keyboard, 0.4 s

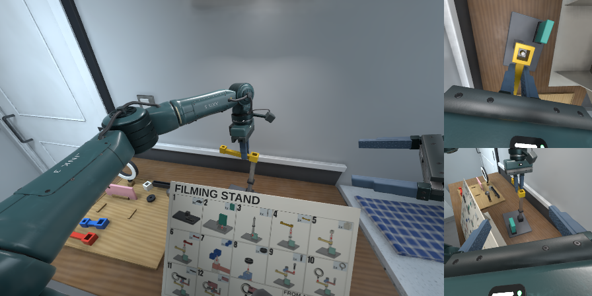R 288 180 242, -67 37 64, 61 -21 77, 110. L 84 302 442, 14 99 -7, -41 -1 -91, 13. Base. Camera 531, 0 53 85, 100 0 0

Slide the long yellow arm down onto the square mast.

L> f8 x12
